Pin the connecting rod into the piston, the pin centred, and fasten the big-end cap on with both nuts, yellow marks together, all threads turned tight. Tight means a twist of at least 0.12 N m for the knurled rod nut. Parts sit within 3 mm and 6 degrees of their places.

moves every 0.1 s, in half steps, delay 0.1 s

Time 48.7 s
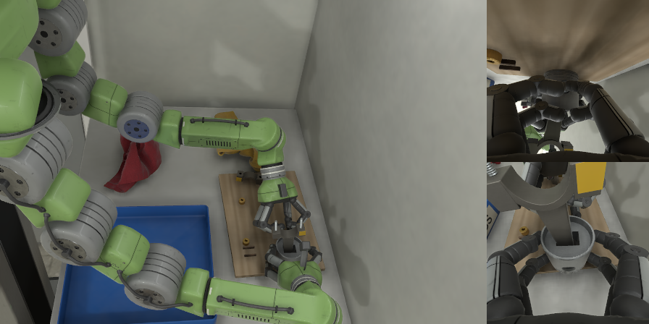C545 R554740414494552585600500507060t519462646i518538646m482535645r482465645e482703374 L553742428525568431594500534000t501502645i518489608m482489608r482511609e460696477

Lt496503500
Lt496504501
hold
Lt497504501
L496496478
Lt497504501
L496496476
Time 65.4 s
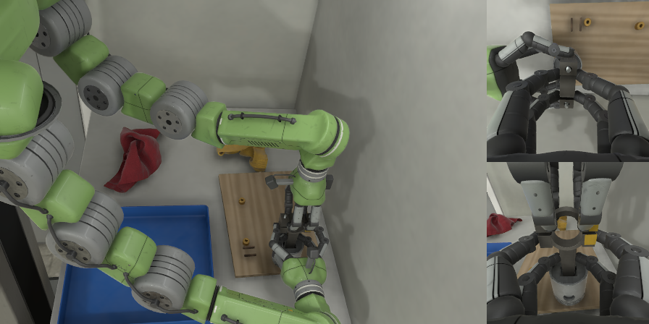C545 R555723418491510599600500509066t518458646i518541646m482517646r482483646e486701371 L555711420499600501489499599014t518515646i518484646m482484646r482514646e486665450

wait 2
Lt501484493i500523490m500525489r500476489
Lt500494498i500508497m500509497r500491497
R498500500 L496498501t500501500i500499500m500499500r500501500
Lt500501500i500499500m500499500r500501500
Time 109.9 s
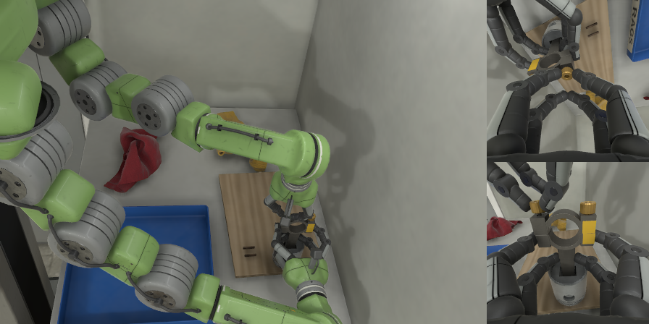C545 R556723418491509599599505509066t518456646i518539646m482515645r482482647e488700371 L549705422509594532404499528012t518513646i518484646m482494646r482506646e478657442

Ri505458485m505464478r505538479 L502500501500564500500
Ri505458485m505464478r505538479 L502500500500584500500t500496499i500508498r500494498
Ri505458485m505464478r505538479 L502500500500592500500t500495499i500509497m500508497r500492497
Ri505458485m505464478r505538479 L502500500500596500500t500494498i500511496m500509496r500491496
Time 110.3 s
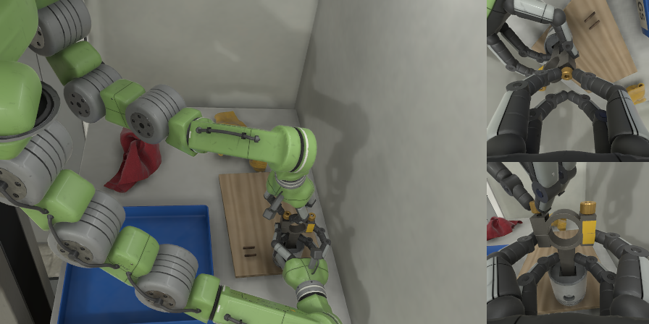C545 R556723418491509599599505509066t518456646i518538646m482515645r482482647e488700371 L550705421523594524429500570012t518512646i518484646m482494646r482506646e472670446

Ri505458485m506464477r505538479e502496500 L501500498500594500500t500493497i500512495m500511495r500489495e484556525
Ri505458485m506464477r505538479 L501500498500576500500t500492496i500514494m500512494r500488494
Ri505458485m506464477r505538479 L500500500502556500500t500494498i500511496m500510496r500490496
Ri505458485m506464478r505538479 L500500500502530500500t500498500i500504499m500503499r500497499
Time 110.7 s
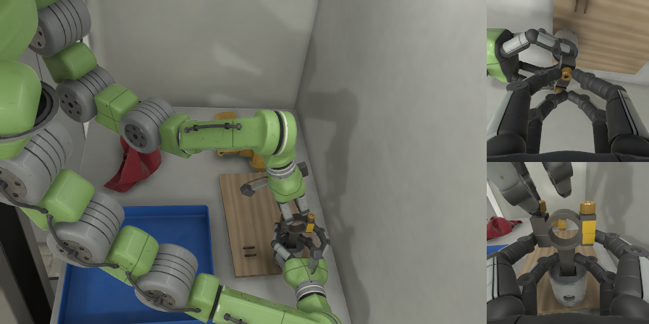C545 R556723418491509599600505509066t518456646i518538646m482515645r482482647e488699371 L551705420532594507478500598011t518512646i518484646m482494646r482506646e470678450

Ri506458485m506464478r505538479 L503498503500510500500t500501500i500499500m500499500r500501500
Ri506458485m506464478r505538479 L518500514499500502500t500502500i500498500m500498500r500502500
Ri506459486m506464478r506538479 L529504524499500504500t500502500i500498500m500498500r500502500
Ri506459486m506464477r506538479 L509502518t500503500i500499500m500498500r500502500
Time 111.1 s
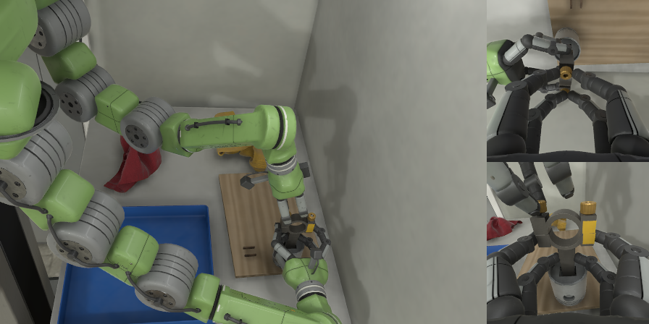C545 R556723418491509599600505509066t518456646i518539646m482515645r482482647e488699371 L553705421533594503491500600016t518513646i518481647m482493646r482507646e471679452

Ri506458485m506464477r506538479 L479502505t500505500i500498499m500493500r500507500
Ri506458485m506464478r506538479 L463500501t500504500i500499499m500491500r500509500
Ri506458485m506464478r506538479 L461500500m500492500
Ri506459486m506464478r506538479 L479500481m500495500
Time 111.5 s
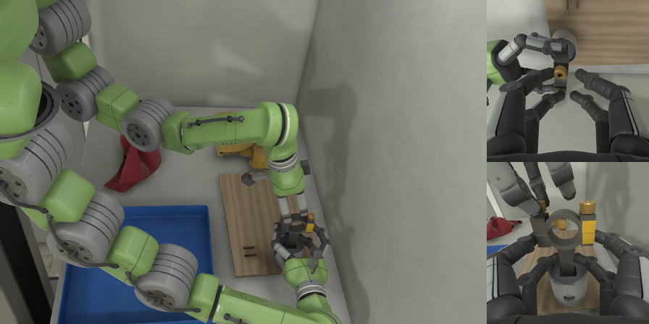C545 R556723418491509599600504509066t518456646i518538645m482515645r482482647e488699371 L551705422532595503491500600027t518518646i518474647m482487646r482513646e469679453

Ri506459486m506464478r506538479 L498500459
Ri506459486m506464478r506538479 L517500471i500502500m500498500r500501500
Ri506459486m506464478r506538479 L530500494i500503500
Ri506460487m506464478r506538480 L534498504i500505500
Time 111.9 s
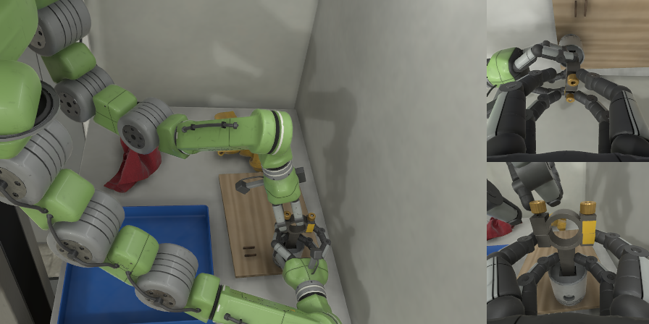C545 R556723418491509599600505509066t518456646i518539645m482515645r482482647e488699371 L550705417531595503491499600025t518518646i518477646m482483646r482517646e469678450

Ri506460487m506464478r506538479 L534498504
Ri507459486m507464477r506538479 L520498522t500496499
Ri507458485m507464477r506538479 L500500541
Ri507458485m507464477r506538479 L479500532t500499500
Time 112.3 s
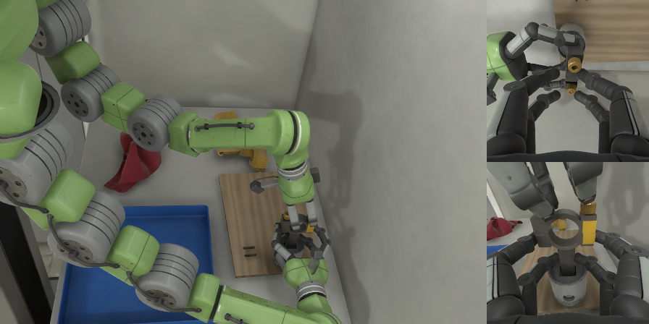C545 R556723418491509599599505509066t518456646i518539645m482515645r482482647e488699371 L556705419531595503491499600021t518519647i518481646m482482646r482518646e474675450

Ri507459486m507464478r506538480 L466498511
Ri507458485m507464478r507538479 L461500502
Ri507458485m507464478r507538479 L463500499500500502500i500506498
Ri507459486m507464478r507538480 L479502481i500509498
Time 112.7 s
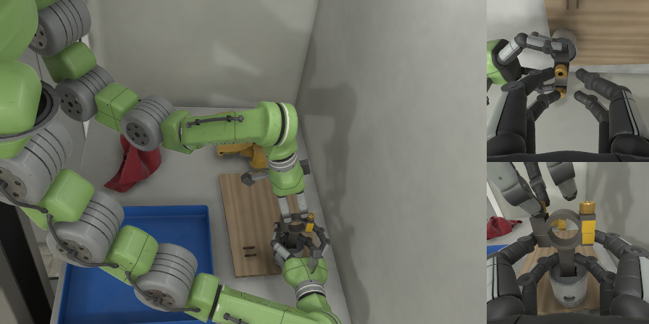C545 R555723418491509599600504509066t518456646i518538645m482515645r482481647e488699371 L551705422532595503491500600026t519518647i518475648m482482646r482518646e469679453

Ri507460487m507464478r507538480 L498500461i500508498
Ri507460487m507464478r507538480e502496500 L515500471i500502500e522492480
Ri507459486m507464477r507538479 L530498494i500499500
Rt499531494i507460487m507464478r507538480 L536498503i500498501
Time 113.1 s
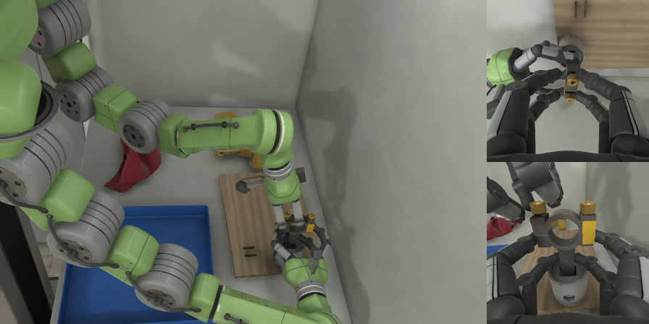C545 R556723418491509599600505509066t518456646i518539645m482515645r482482647e488699371 L550705417531595503491500600018t519518647i518484646m482482646r482518646e470678450

Ri507460487m507464478r507538480 L534498504
Ri507459486m507464478r507538479 L518500522
Ri507458485m507464478r507538479 L498500542
Ri507458485m507464478r507538479 L479500532
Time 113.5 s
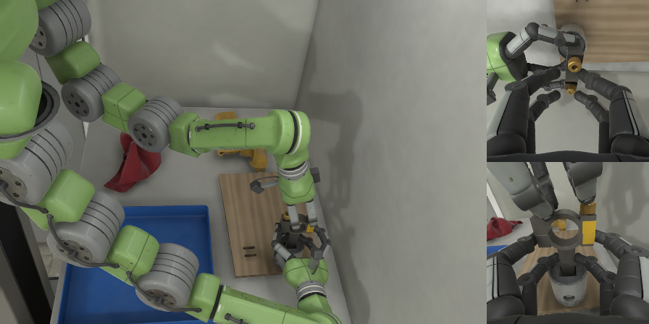C545 R556723418491509599599505509066t517456646i518539645m482515645r482482647e488699371 L556705419531595503491500600020t519518647i518482647m482482646r482518646e474676450

Ri507458485m507464477r507538479 L468498510
Ri507459486m507465478r507538480 L463500501
Ri507459486m507465478r507538479 L463502499i500506498
Ri507459485m507465478r507538479 L479502481i500509497
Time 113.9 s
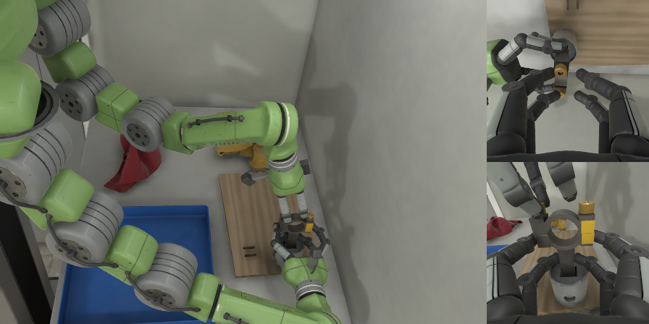C545 R555723418491509599600504509066t517455647i518538645m482515645r482481647e488699371 L550705422532595502491500600026t519518647i518475648m482482646r482518646e468680453

Ri508460486m507465478r507538479 L496500462i500509497
Ri508460486m507465478r507538479 L515498471i500502499
Ri508460486m508465478r507538479 L529500493
Ri508461487m508465478r507538479 L535500501i500498501
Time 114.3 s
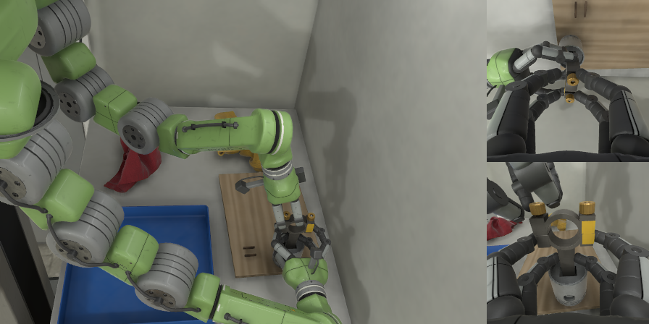C545 R556723418491509599599505509066t517456647i518538645m482515645r482482647e488699371 L550705417531595503491499600019t519519647i518484646m482482646r482518646e471677450

Ri508460487m508464478r507538479 L536500503
Ri508459486m508464478r507538479 L521500524
Ri508458486m508464478r507538480 L499498544t500497499
Ri508458486m508465478r507538480 L479498532t500499500
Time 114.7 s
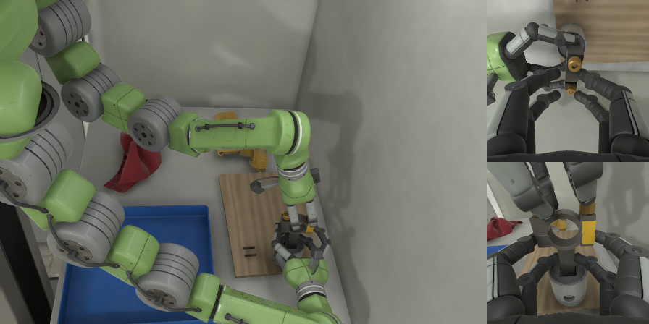C545 R556723418491509599599505509066t517456647i518538645m482515645r482481647e488699371 L556705419531595503491500600020t519518647i518482646m482482646r482518646e474676450

Ri508458486m508465478r507538480 L468498510
Ri508459485m508465478r507538479 L463500499t500501500
Rt500532493i508459486m508465478r508538479 L463502499i500506498
Ri508460486m508465478r508538479 L479502481i500509498
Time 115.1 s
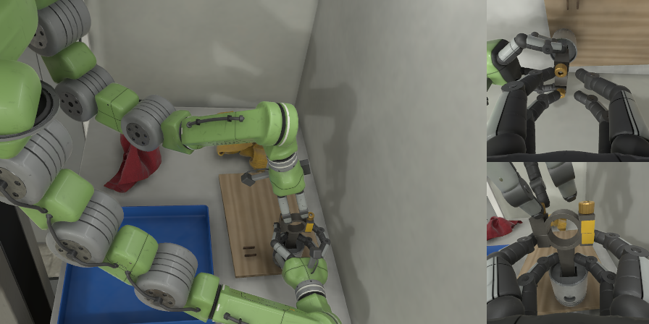C545 R555723418491509599600505509066t517455647i518538645m482515645r482481647e488699371 L550705422532595502491500600026t519518647i518476648m482482646r482518646e468680453

Ri508460486m508465478r508538479 L496500462i500508498
Ri508460486m508465478r508538479 L515500471i500502499
Ri508460486m508465478r508538479 L530500494i500499500
Ri508461487m508465478r508538479 L535498501
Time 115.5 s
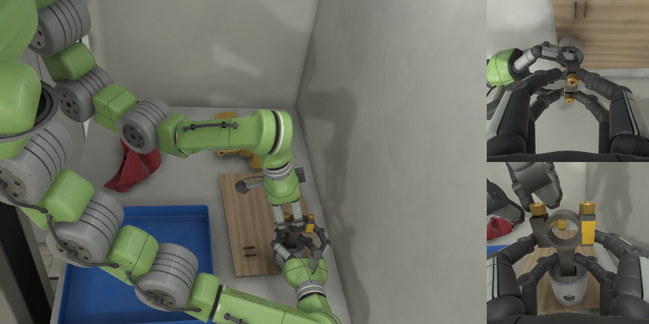C545 R556723418491509599599505509066t517456647i518538645m482515645r482481647e488699371 L549706417531595503491500600018t519519646i518484646m482482646r482518646e469678450

Ri508460487m508464478r508538479 L534498504
Ri508459486m508464478r508538479 L520498522t499496499
Ri508458486m508464478r508538480 L501498543
Ri508458486m508465478r508538480e502498500 L479500532t500499500e486524518
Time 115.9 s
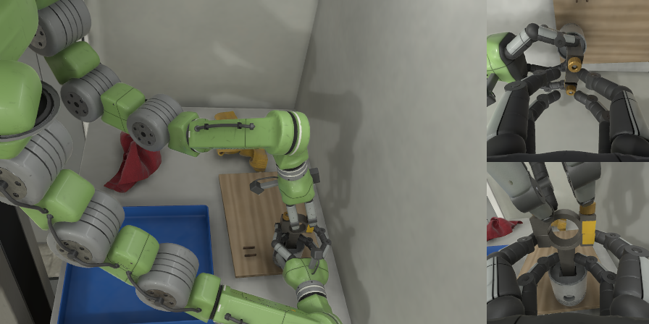C545 R556723418491509599599505509066t517456646i518538645m482515645r482481647e488699371 L556705420531595503491500600020t518518646i518482646m482482646r482518646e473676452

Ri508459486m508464478r508538479 L468500510
Ri508459485m508465478r508538479 L461500500
R500506498i508460486m508465478r508538480 L463502499i500505499
Ri508460486m508465478r508538479 L479502481i500508498
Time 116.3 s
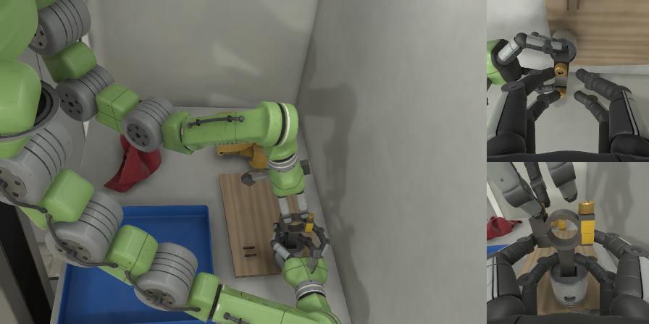C545 R555723418491509599600504509066t516455646i518538645m482515645r482481647e488699371 L551705422532595502491501600026t518518646i518475648m482482646r482518646e469680453

Ri508461487m508465478r508538479 L496500462i500508498
Ri508461487m508465478r508538480 L515500471i500503499
Ri508460486m508465478r508538479 L530500494i500500501
Ri508461487m508465478r508538480 L535500501
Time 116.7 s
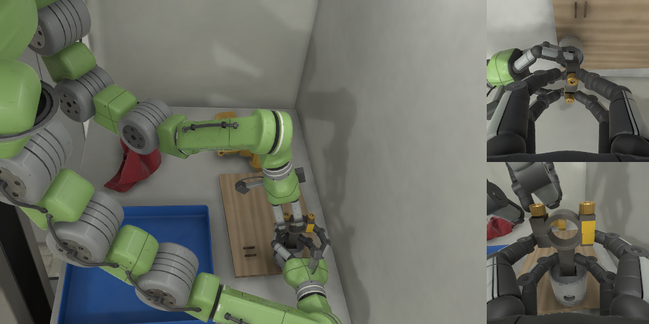C545 R556723418491509599599505509066t517455646i518538645m482515645r482481647e488699371 L550706417531595503491500600018t519518647i518483646m482482646r482518646e469678450

Ri508460487m508464478r508538479 L534498504i500499500
Ri508459486m508464478r508538479 L520498522
Ri508458486m508465478r508538480 L501498543
Ri508459486m508465478r508538480 L479500532
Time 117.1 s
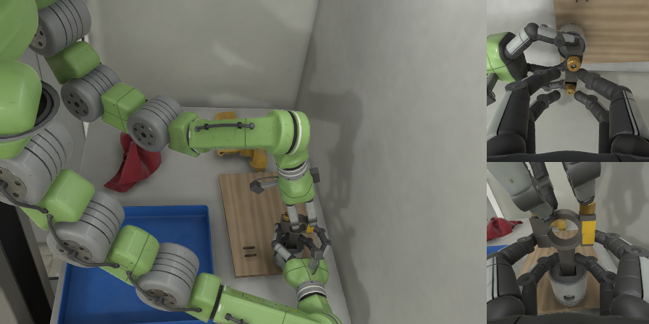C545 R556723418491509599599505509066t517456646i518538645m482515645r482481647e488698371 L556705419531595503491500600020t519519647i518482646m482482646r482518646e474676450

Ri508459486m508465478r508538480 L468498510
Ri508459485m508465478r508538479 L463500501
Ri508459486m508465478r508538480 L463502501i500507498
Ri508459486m508465478r508538480 L478502493i500510498
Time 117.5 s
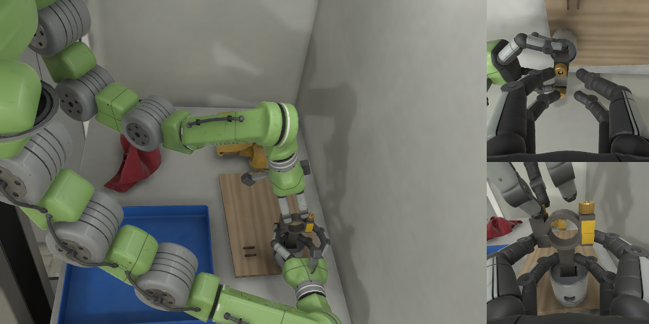C545 R555723418491509599600504509066t517455646i518538645m482515645r482481647e488699371 L551705422532595502491501600027t519518647i518475648m482482646r482518646e469679453

Ri508460486m508465478r508538479 L493500481i500509498
Ri508460486m508465478r508538479 L500500484i500503500
Ri508459486m508465478r508538480 L500498494i500499500
Ri508459486m508465478r508538480
